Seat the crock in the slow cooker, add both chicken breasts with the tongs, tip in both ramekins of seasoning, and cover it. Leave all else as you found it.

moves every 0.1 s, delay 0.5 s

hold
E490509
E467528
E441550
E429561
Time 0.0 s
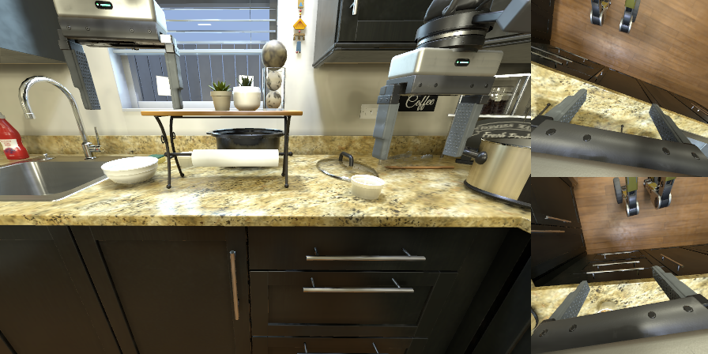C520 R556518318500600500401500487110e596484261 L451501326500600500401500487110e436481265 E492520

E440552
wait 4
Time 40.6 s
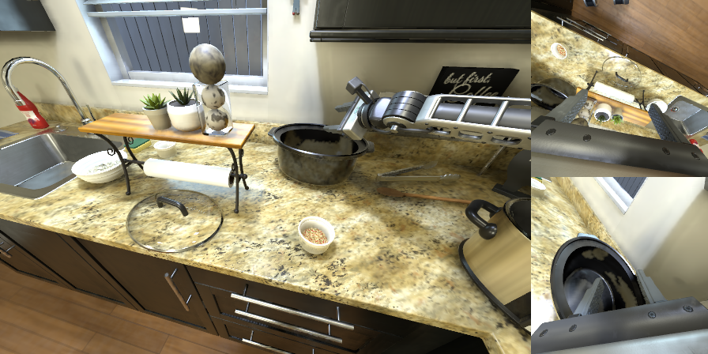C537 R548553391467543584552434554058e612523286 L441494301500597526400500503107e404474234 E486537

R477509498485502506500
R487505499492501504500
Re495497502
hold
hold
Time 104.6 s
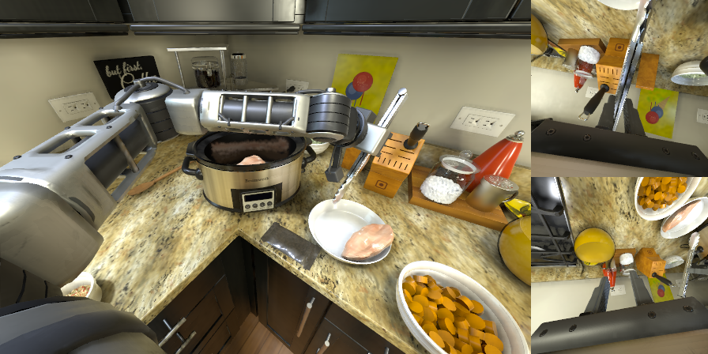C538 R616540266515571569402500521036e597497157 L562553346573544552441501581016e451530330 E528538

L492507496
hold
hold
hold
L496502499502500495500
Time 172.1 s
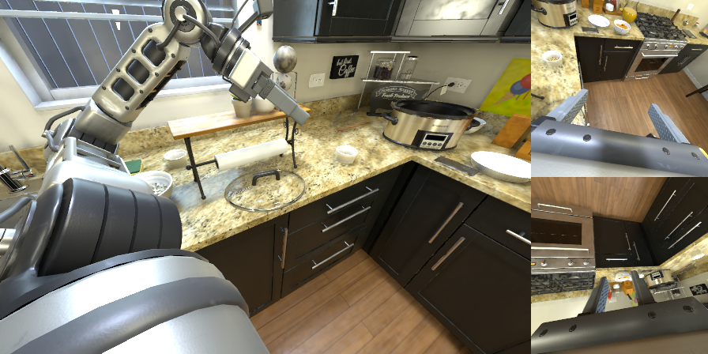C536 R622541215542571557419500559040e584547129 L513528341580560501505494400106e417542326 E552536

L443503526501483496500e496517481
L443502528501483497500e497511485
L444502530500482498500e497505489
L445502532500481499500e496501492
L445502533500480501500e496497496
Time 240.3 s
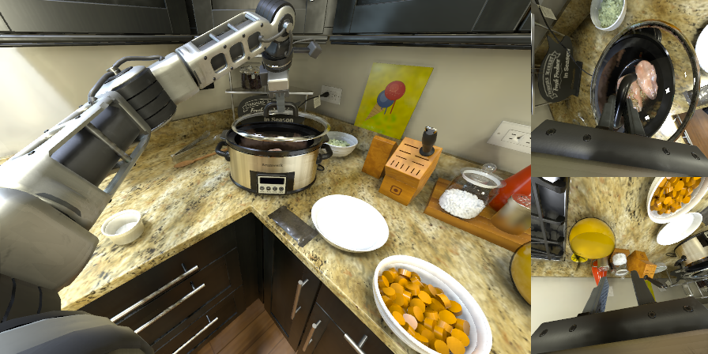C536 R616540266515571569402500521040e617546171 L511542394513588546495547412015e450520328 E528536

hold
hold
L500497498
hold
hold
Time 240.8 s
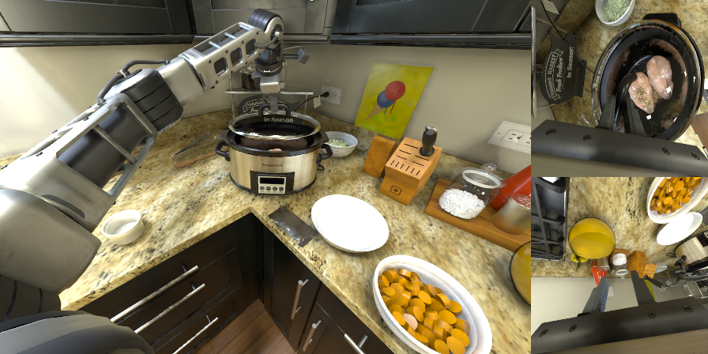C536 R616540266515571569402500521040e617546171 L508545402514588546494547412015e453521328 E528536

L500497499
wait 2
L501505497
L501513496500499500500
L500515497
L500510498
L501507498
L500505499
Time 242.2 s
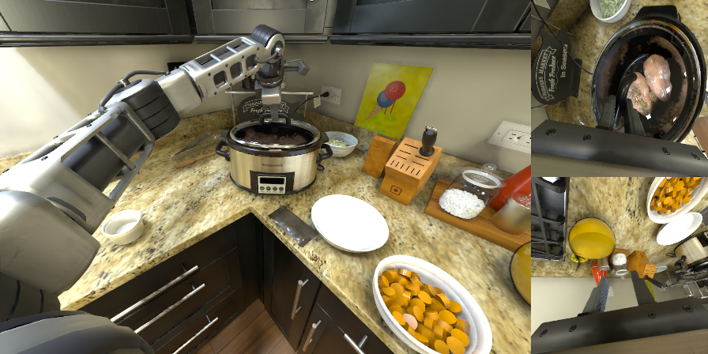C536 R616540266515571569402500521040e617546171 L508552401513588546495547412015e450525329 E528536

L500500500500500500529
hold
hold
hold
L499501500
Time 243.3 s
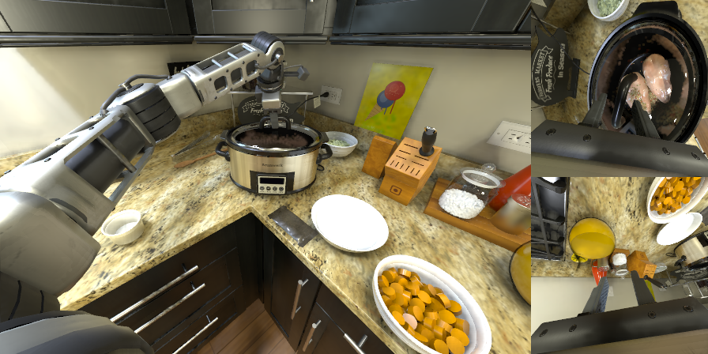C536 R616540266515571569402500521040e617546172 L508554401513588546495547412044e450526329 E528536

L496473486
L498483492
L499493497
hold
hold
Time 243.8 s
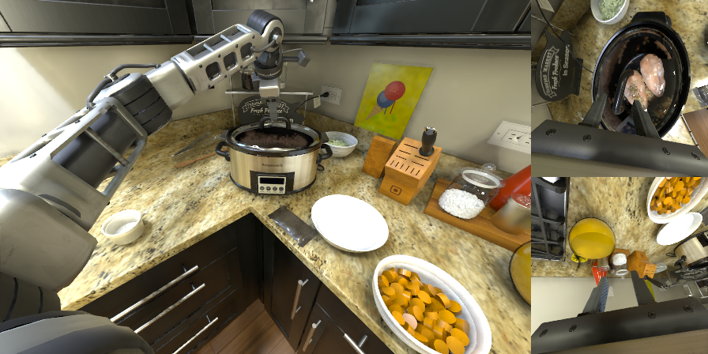C536 R616540266515571569402500521040e617546172 L507544395513588546495547412044e447522328 E528536

hold
hold
hold
L500501500
hold
hold
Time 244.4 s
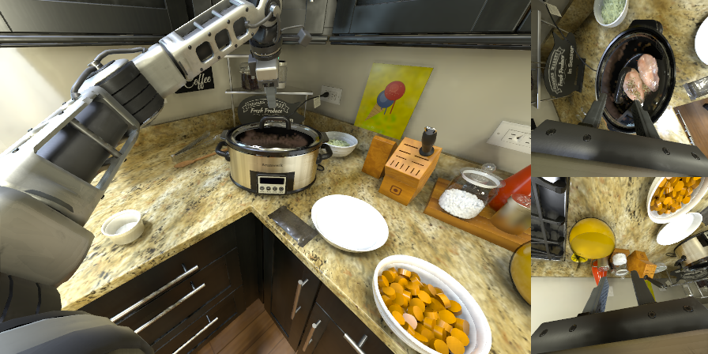C536 R616540266515571569402500521040e617546172 L506536391513588546495547412044e446518328 E528536

hold
L500502485
L501503468
L502504453
L503504445
L503505442
L503505442
L503506442e491491496
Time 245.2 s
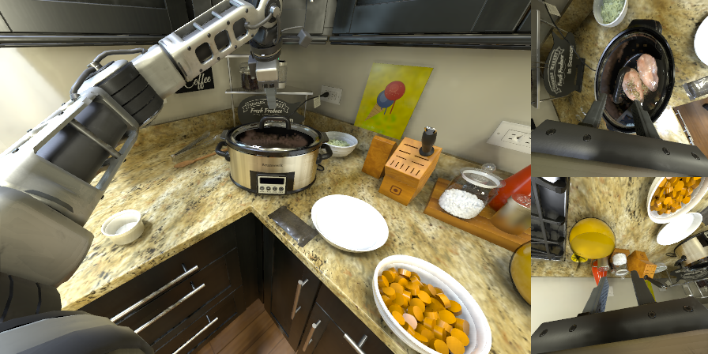C536 R616540266515571569402500521040e617546172 L506536389513588546495547412044e444519327 E528536

L503505444e492484495
L502504454e496483495
L501503467
L501502483
L501501494
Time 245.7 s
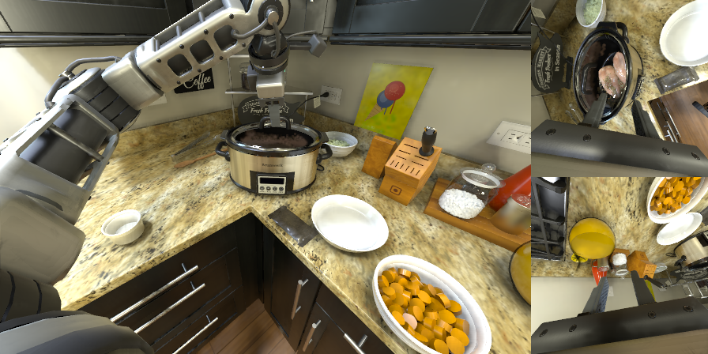C536 R616540266515571569402500521040e617546172 L507539361513588547495548412044e435521326 E528536

hold
hold
hold
hold
hold
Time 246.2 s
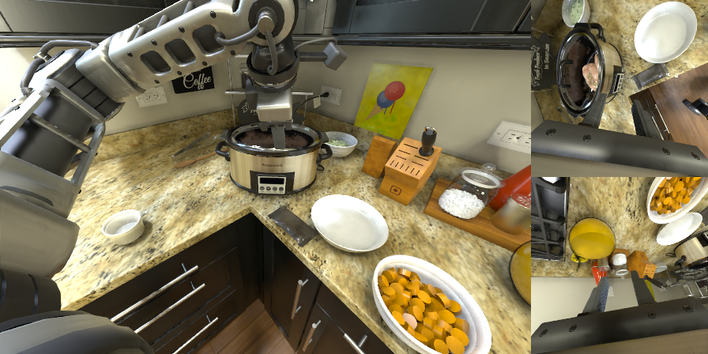C536 R616540266515571569402500521040e617546172 L508541340513588546495547412044e433515325 E528536

hold
hold
hold
hold
hold
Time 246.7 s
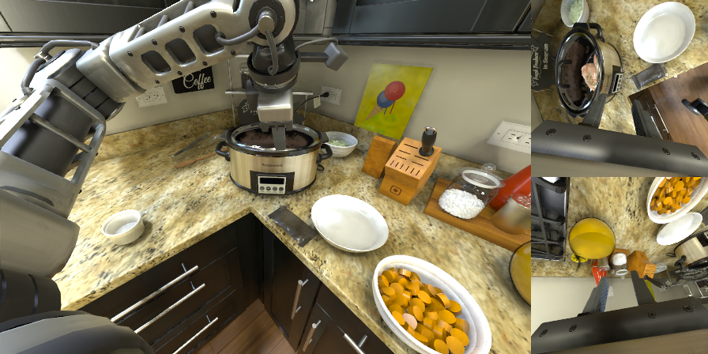C536 R616540266515571569402500521040e617546172 L508541339513588546495547412044e433515325 E528536

hold
hold
hold
hold
hold
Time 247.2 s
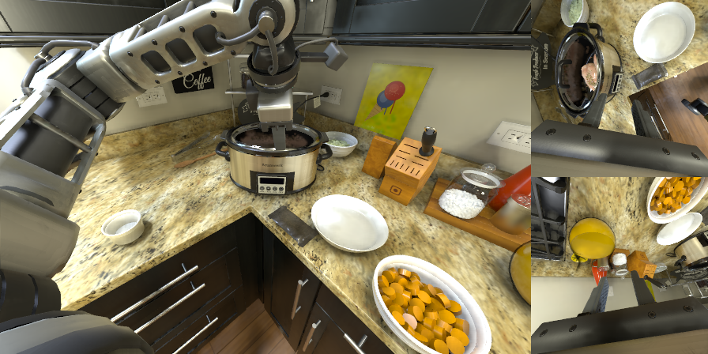C536 R616540266515571569402500521040e617546172 L508541339513588546495547412044e433515325 E528536

done
